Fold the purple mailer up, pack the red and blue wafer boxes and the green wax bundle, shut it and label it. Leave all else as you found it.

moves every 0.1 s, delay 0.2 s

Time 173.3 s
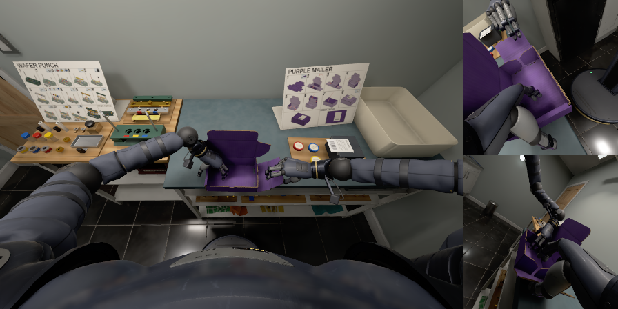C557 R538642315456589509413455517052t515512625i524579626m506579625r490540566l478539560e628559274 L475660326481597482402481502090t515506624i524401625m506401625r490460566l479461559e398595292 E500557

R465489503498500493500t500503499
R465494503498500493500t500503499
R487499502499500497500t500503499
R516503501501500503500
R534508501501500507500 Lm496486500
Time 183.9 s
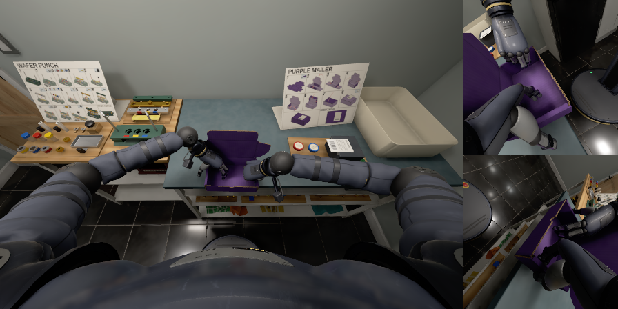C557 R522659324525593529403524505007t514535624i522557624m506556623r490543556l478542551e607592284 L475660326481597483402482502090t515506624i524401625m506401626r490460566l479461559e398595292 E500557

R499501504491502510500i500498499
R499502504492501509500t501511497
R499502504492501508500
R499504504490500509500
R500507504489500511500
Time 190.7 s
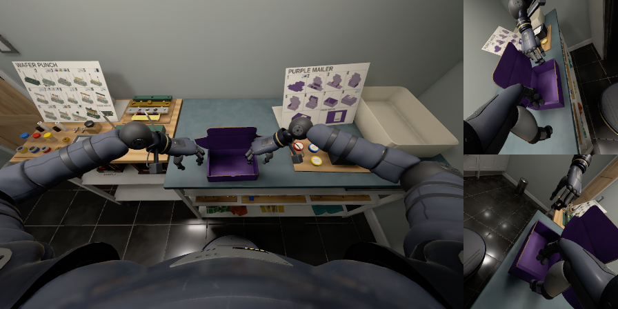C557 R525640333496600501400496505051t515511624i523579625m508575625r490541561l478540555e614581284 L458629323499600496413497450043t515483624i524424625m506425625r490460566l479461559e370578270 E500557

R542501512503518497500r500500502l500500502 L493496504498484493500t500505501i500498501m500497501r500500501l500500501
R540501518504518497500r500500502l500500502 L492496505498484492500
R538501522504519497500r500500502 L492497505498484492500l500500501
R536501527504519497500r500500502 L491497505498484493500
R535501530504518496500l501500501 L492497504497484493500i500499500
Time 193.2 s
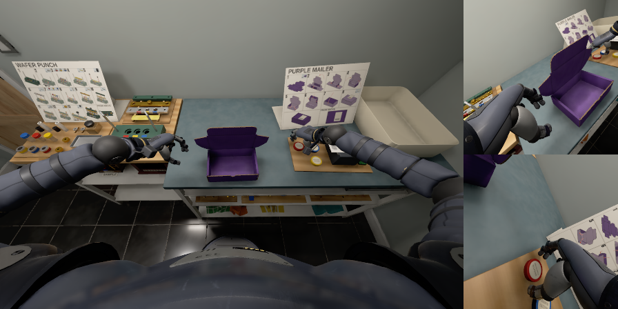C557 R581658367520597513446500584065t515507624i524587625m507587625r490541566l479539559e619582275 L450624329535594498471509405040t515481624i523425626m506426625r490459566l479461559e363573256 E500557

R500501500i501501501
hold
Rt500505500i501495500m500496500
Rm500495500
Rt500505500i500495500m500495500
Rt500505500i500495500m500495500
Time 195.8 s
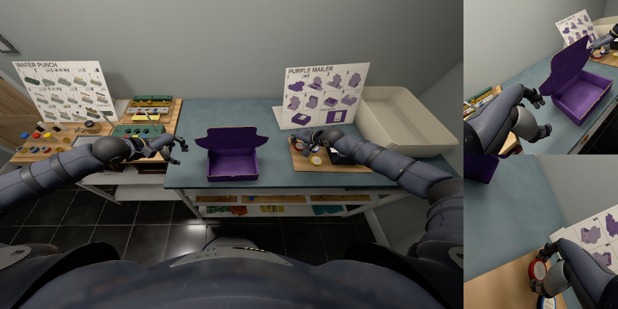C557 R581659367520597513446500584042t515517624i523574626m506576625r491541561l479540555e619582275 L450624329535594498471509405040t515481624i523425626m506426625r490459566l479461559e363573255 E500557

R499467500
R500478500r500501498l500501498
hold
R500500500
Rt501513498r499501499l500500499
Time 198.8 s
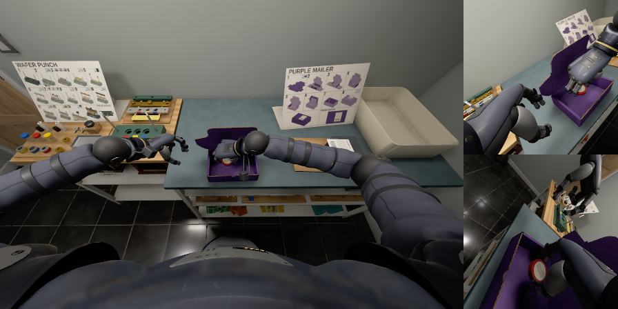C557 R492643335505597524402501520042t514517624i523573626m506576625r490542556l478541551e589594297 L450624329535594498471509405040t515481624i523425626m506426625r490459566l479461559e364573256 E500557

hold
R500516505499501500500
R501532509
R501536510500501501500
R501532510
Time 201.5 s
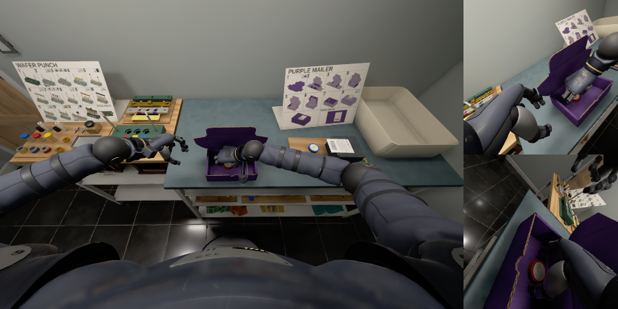C557 R492661341505597523402499522063t515509624i524590625m506584625r490540565l478540558e585600295 L450624329535594498471509405040t515481624i523425626m506426625r490459566l479461559e364573255 E500557

R505465487500501499500i499497500
R522475491502505499500
R540487496504509499500
R550494499505510499500l500499501
R551495500505510500500
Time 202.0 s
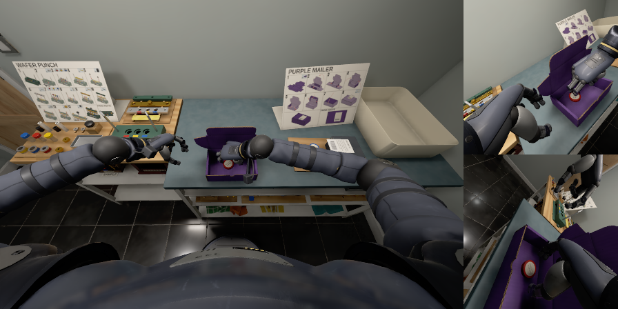C557 R502645335508596526404500529060t515509624i523584625m506585625r490540566l479540559e597595292 L450624329536593498471509405040t515481624i523425626m506426625r490459566l479461559e364573255 E500557

R551497501504509501500
R550499503504509501500
R549499505504510502500
R549500506503511502500
R550500509502511502500
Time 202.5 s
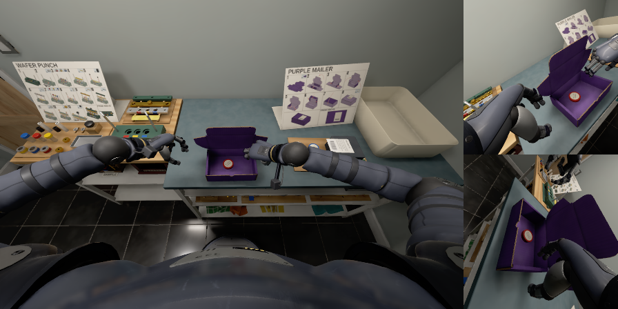C557 R526643337511594532410496544060t515509624i523584625m506585625r490540566l479539560e613590279 L450624329535594498471509405040t515481624i523425626m506426625r490459566l479461559e363573256 E500557

R550500511501511502500
R549500514500512501500e517480483
R548499516500513501500e513481487
R547498518499513501500
R546498520498513501500
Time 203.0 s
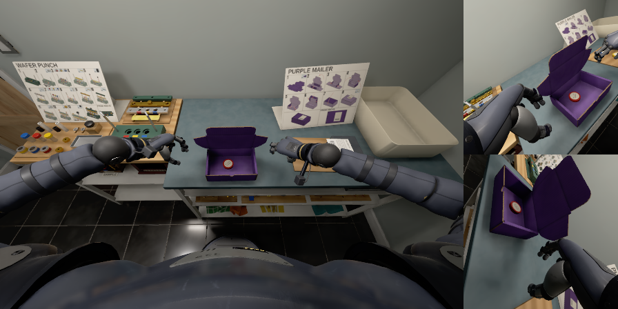C557 R555643344515594531423491564060t515509624i523584625m506585625r490540566l479539560e626578264 L450624329535594498471509405040t515481624i523425626m506426625r490459566l479461559e363573256 E500557

R545498522497513501500
R545498524496513501500
R544498526495512500500
R543498527495511500500
R542499528495510501500
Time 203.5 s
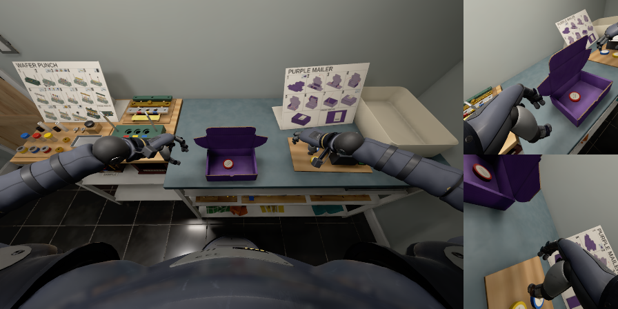C557 R578642354519596522439494579060t515509624i523584625m506585625r490540566l479539560e628573263 L450624329535594498471509405040t515481624i523425626m506426625r490459566l479461559e363573256 E500557

R539499527495509501500
R525499517496506500500
hold
hold
hold
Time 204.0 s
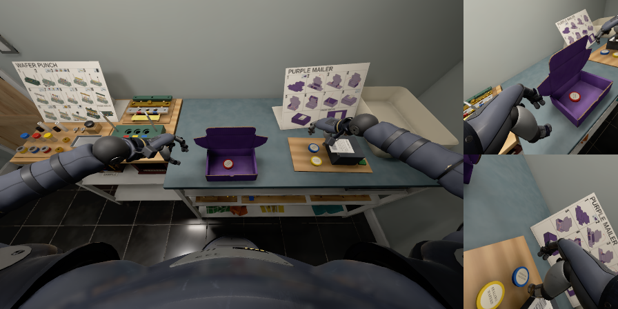C557 R596642365520597511452500588060t515509624i523584625m506585625r490540566l479539560e626572268 L450624329535594498471509405040t515481624i523425626m506426625r490459566l479461559e363573255 E500557

hold
R503518500
R506536499501499499500
R506538498
R505530499
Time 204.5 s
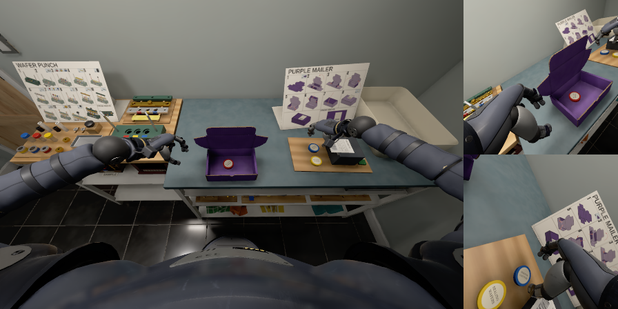C557 R597649365521597511451500587060t515509624i523584625m506585625r490540566l479539560e625575269 L450624329535594498471509405040t515481624i523425626m506426625r490459566l479461559e364573256 E500557

R504524499
R502520499
R502511500
hold
hold
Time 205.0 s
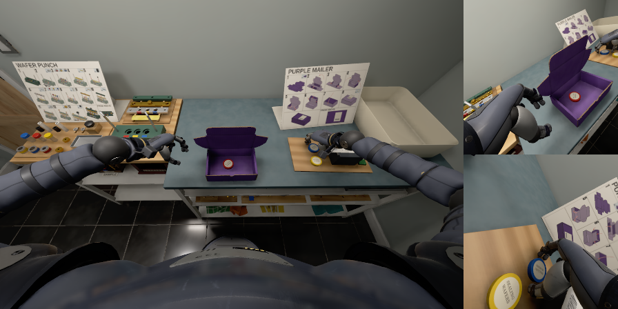C557 R599661365521597512451500587060t515509624i523584625m506585625r490540566l479539560e623580270 L450624329535594498471509405040t515481624i523425626m506426625r490459566l479461559e364573256 E500557

hold
Rt500505500i500495500m500495500
hold
Rm500495500
Rt500504500i500495500m500495500
Rt500504500i500495500m500495500
Rt500504500m500495500
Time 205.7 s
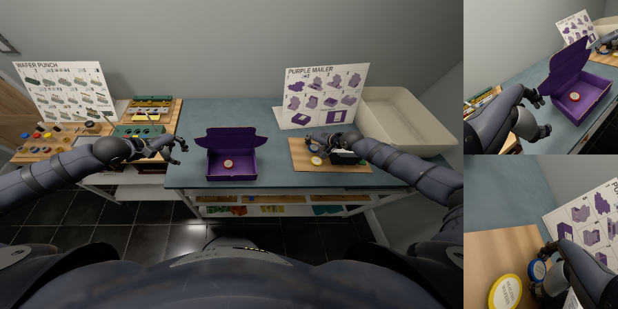C557 R599661365521597513451499587052t515514625i523581625m506579625r490540566l479539560e623580270 L450624329535594498471509405040t515481624i523425626m506426625r490459566l479461559e364573256 E500557

Rt500499500i500495500m500500499
hold
Ri500495500
Ri501495500
Rm500501501
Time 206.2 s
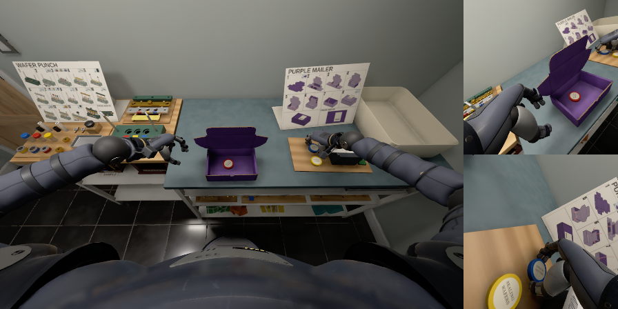C557 R599661365521597513451499587048t515514625i523577625m506577625r490540566l479539560e623580270 L450624329535594498471509405040t515481624i523425626m506426625r490459566l479461559e364573256 E500557

Ri500495500
R500502499i500495500
Rt500505499i500498499m500498499l500500499
Rt500511499i500496499m500495499r500500498l501501498
Rt501515498i499494499m500494498r500500497l501500497
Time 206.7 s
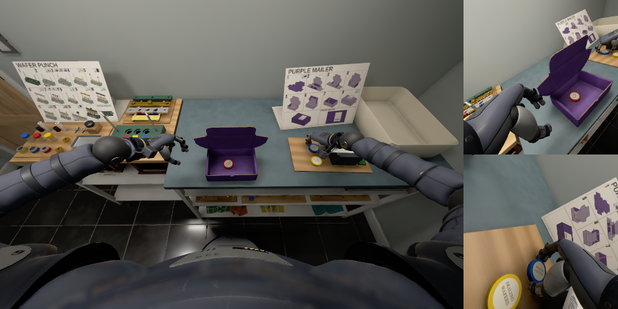C557 R599661365521597513451499587048t515514624i524574626m506578625r490540566l478539560e623580270 L450624329535594498471509405040t515481624i523425626m506426625r490459566l479461559e364573256 E500557

R500500499t501513498i499493499m500495499r500500497l501501497
R499496499i499491499m500494499r500500497
R499488499r500500497l501500498
R498479500m500494499r500500497l500500498
R496472500t501512499r500500497l500500498e507485498
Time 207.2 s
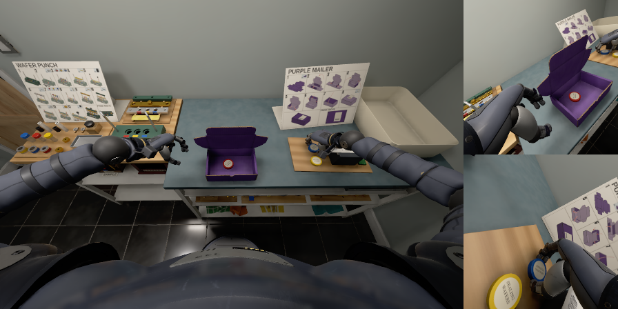C557 R598659365521597512451500587043t515517624i523574625m506575625r490540562l479540556e623579269 L450624329535594498471509405040t515481624i523425626m506426625r490459566l479461559e363573255 E500557

R495467500
R496472499r500501497l500501498
R498486499
hold
R500500501t501513498r500501499l500501498
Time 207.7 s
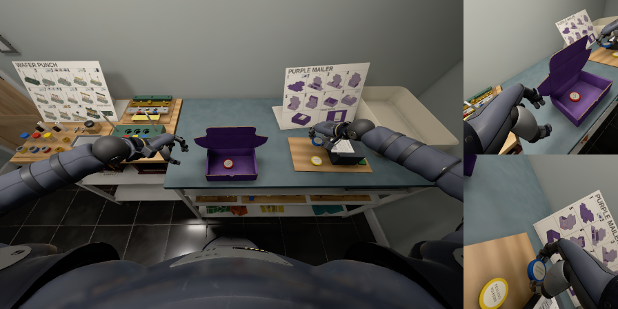C557 R597645365522597512451500587043t515516624i523574625m506575625r490541558l478540553e627573268 L450624329535594498471509405040t515481624i523425626m506426625r490459566l479461559e364573256 E500557

hold
hold
Rr499501499
R500499500
hold
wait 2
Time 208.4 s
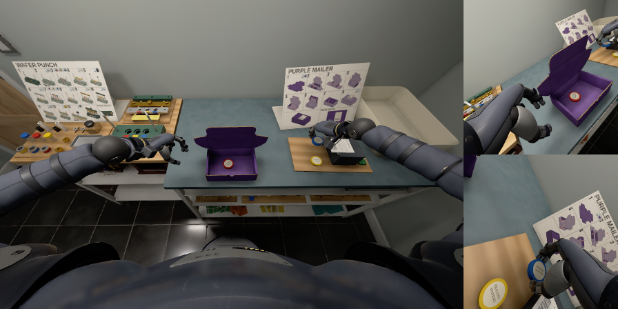C557 R597645365521597512451500587043t515517624i523574625m506575625r490542556l478541551e626573268 L450624329535594498471509405040t515481624i523425626m506426625r490459566l479461559e363573256 E500557

R484499488500498501500
R467499476500495501500
R459500471501494500500
R458500473502494500500
R458500475502495500500
R457500476502495499500
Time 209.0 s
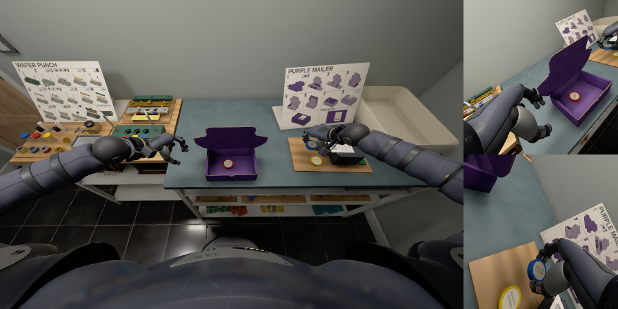C557 R585645357520597514446499584043t515517624i523574625m506575625r489542556l478541551e627573265 L450624329535594498471509405040t515481624i523425626m506426625r490459566l479461559e363573256 E500557

R456500478502495499500
R456499479502496499500
R455498480502496500500
R455497481502496500500
R455496483501496500500e486518513
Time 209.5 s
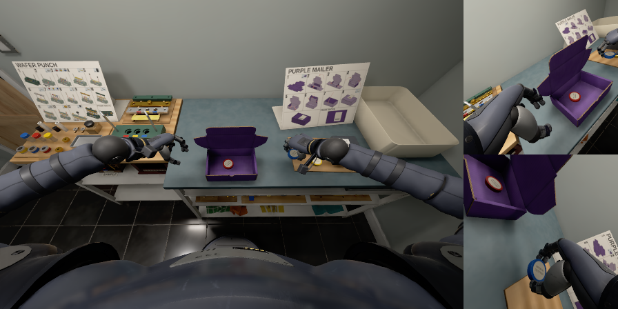C557 R562645345520596520439496579043t515517624i523574625m506575625r489542556l478541551e626579264 L450624329535594498471509405040t515481624i523425626m506426625r490459566l479461559e363573256 E500557

R454496485500497500500e482519517
R453495488500497501500
R453496490499497501500 L500500500
R453498492498498500500
R452498495497498500500
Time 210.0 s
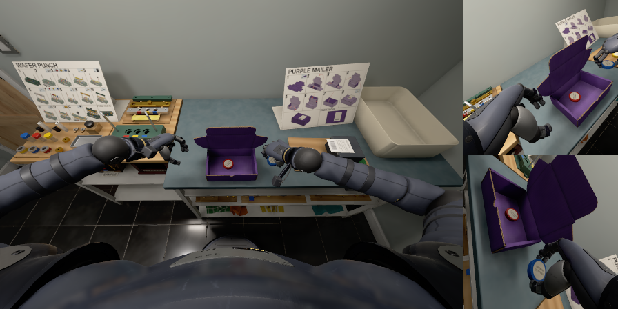C557 R537643336518596523434494575043t515517624i523574625m506575625r489542556l478541551e617590272 L450624329535594498471509405040t515481624i523425626m506426625r490459566l479461559e363573256 E500557

R451501499496498500500
R455503503495498500500e461514527
R472502502e475506518
R491500501499500500500
hold
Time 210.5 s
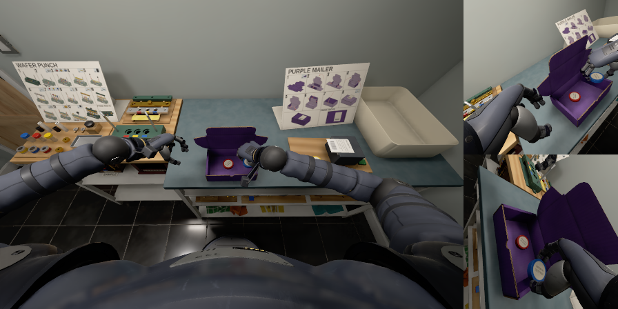C557 R510643334517597517431500572043t515517624i523574625m506575625r489542556l478541551e596601286 L450624329535594498471509405040t515481624i523425626m506426625r490459566l479461559e364573256 E500557

hold
hold
hold
R499516506
R500532511
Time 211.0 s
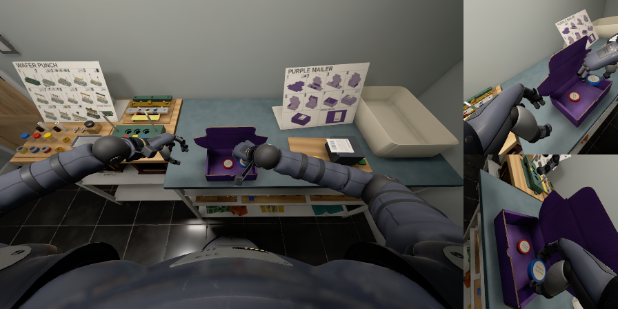C557 R509643334517597517431500572043t515517624i523574625m506575625r489542556l478541551e595601287 L450624329535594498471509405040t515481624i523425626m506426625r490459566l479461559e363573256 E500557

R501536512
R501532512
R500527510
R500519508
R500510504
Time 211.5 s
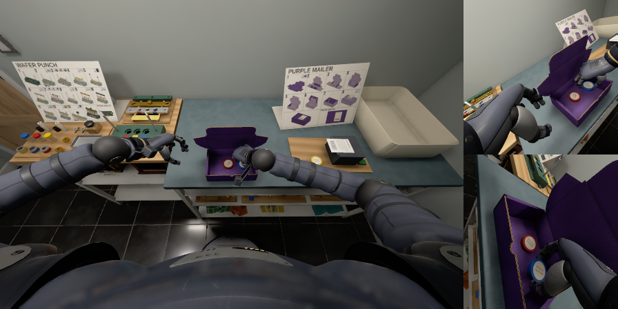C557 R509658340518597516431500572043t515517624i523574625m506575625r489542556l478541551e592606284 L450624329535594498471509405040t515481624i523425626m506426625r490459566l479461559e363573256 E500557

hold
hold
hold
Rt501510499i500495499m500497499
Rt500503500i500498500m500499500
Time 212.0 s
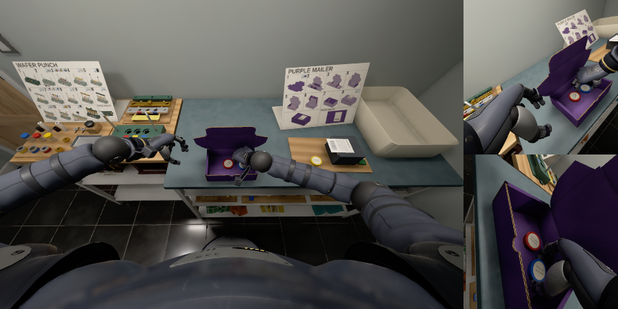C557 R509662342517597517431499572043t515516624i523573625m506575625r489542556l478541551e592606284 L450624329535594498471509405040t515481624i523425626m506426625r490459566l479461559e363573256 E500557

Rt500499500i500501500m500501500
Rt500498500i500502500m500502500
Rt500497500i500504500m500503500
Rt500497500i500505500m500504500
Rt501490500i500516500m500512500r500500503l500499504
Rt501483500i500527499m500519500r500499504l500499503
Rt501480499i500535496m500524500r500498507l501498506
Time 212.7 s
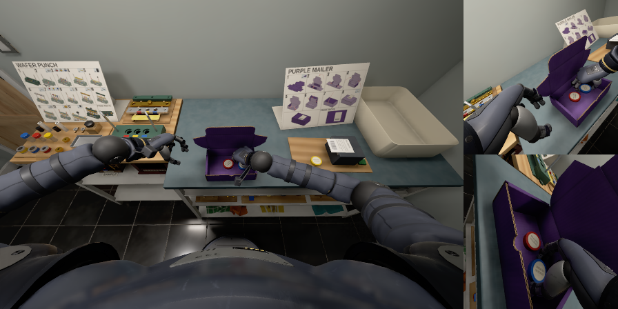C557 R509662341517597517431499572051t514512625i523577625m506579625r489542556l478541551e592606284 L450624329535594498471509405040t515481624i523425626m506426625r490459566l479461559e364573256 E500557

Rt500483498i500527493m500518500r500500504l500500503
Ri500506498r500500504l500500503
Rt499494498i500495502l500500502
Ri501495502r500500502
Rt500499500
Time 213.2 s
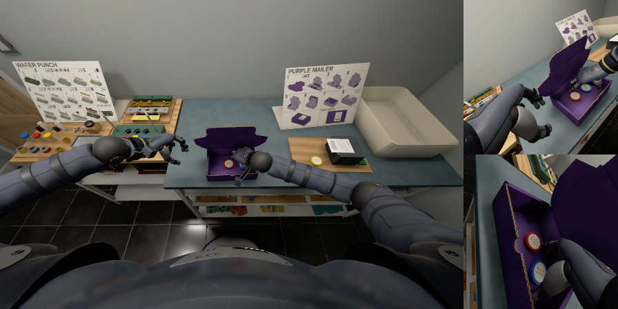C557 R510662341517597517431500572096t515489623i523611622m506605625r490541563l478540557e592606284 L450624329535594498471509405040t515481624i523425626m506426625r490459566l479461559e364573255 E500557

Rt500501500r500499501l501500501
hold
Rr500499501
R500497500
R500493499l500499501
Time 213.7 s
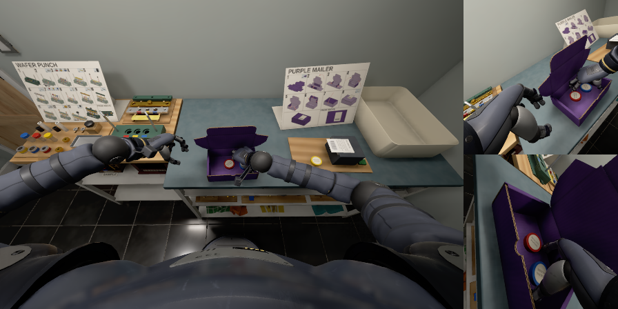C557 R509662341517597517431500572096t515487622i524604625m506606625r490540565l478540559e592606284 L450624329535594498471509405040t515481624i523425626m506426625r490459566l479461559e364573256 E500557

R500484494
R500475489i500502499e507492503
R501467486e508490504
R504464485499501500500e509490504
R520470487498503499500e518487498
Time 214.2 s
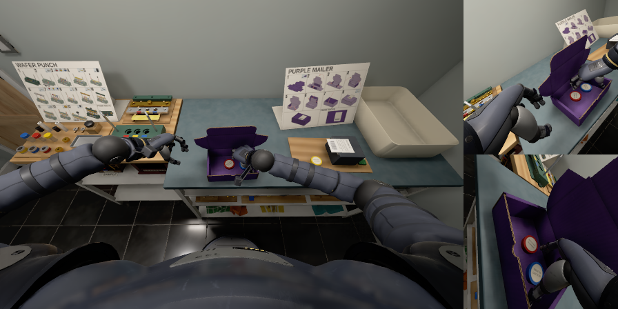C557 R510656339517597517431500572096t515488623i524603625m506606625r490540566l478539560e593605284 L450624329535594498471509405040t515481624i523425626m506426625r490459566l479461559e364573255 E500557

R538478490496505498500e528482492
R549485494496507498500e535479485
R552490497497508499500e536478479
R552494499498508500500e536477474
R552496500499509501500e534475472
